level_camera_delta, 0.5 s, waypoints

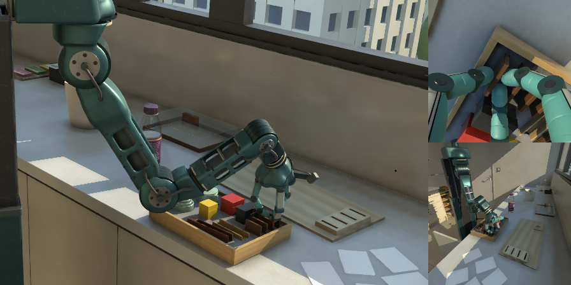R 194 733 1479, 1 100 4, -70 4 -71, 10, tips 0 -17 152, 9 5 151, -10 6 150. Base. Camera 1663, 2 35 94, 100 -7 0

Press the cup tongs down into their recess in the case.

R501499501501500501503t500501500i503502500m499501500 B500500500
